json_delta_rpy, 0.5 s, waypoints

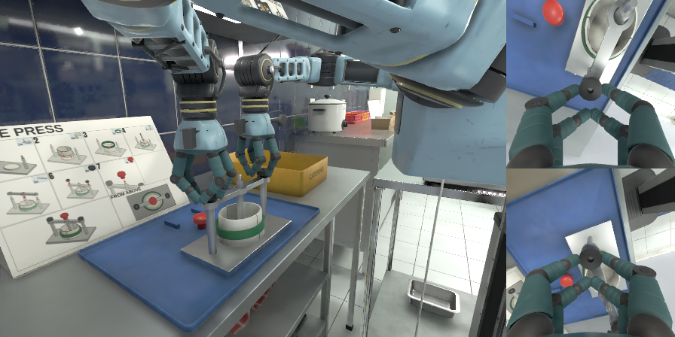R 405 22 147, 0 0 -100, -92 39 0, 26, tips 17 -21 130, 19 22 131, -19 6 126, -19 -6 126. L 405 206 146, 0 0 -100, -95 -30 0, 26, tips 20 21 130, 19 -22 131, -19 -6 126, -19 6 126. Base. Camera 102 542 310, 50 -83 -25, -86 -51 -2

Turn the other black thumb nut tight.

{"right": {"position": {"x": -17.8, "y": -2.8, "z": 24.6}, "rotation": {"roll": -0.1, "pitch": 0.0, "yaw": 2.6}, "grip": 0.25, "thumb": {"thumb_x": 1.1, "thumb_y": -1.1, "thumb_z": 0.1}, "index": {"index_x": 0.0, "index_y": 1.0, "index_z": 0.0}, "middle": {"middle_x": 0.0, "middle_y": 1.1, "middle_z": -0.9}, "ring": {"ring_x": 0.0, "ring_y": -1.1, "ring_z": -0.9}}, "left": {"position": {"x": 17.3, "y": -13.3, "z": 26.6}, "rotation": {"roll": -0.1, "pitch": 0.1, "yaw": -3.5}, "grip": 0.50, "thumb": {"thumb_x": -1.5, "thumb_y": 18.9, "thumb_z": 0.2}, "index": {"index_x": 0.0, "index_y": -15.8, "index_z": 0.1}, "middle": {"middle_x": 0.0, "middle_y": -25.4, "middle_z": 3.7}, "ring": {"ring_x": 0.0, "ring_y": 25.4, "ring_z": 3.8}}, "base": {"forward": -0.2, "left": 0.0, "turn_left": 0.0}}
